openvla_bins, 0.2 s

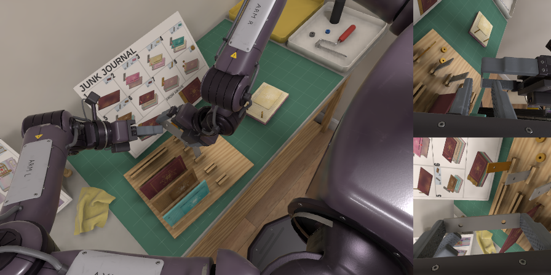R -79 -17 755, -57 14 81, 72 56 42, 104. L -134 -18 726, 79 -8 61, 60 -12 -79, 26. Base. Camera 831, -13 -51 -85

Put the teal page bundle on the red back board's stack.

145 120 139 120 142 127 209 134 141 125 138 120 143 61 128 128 128
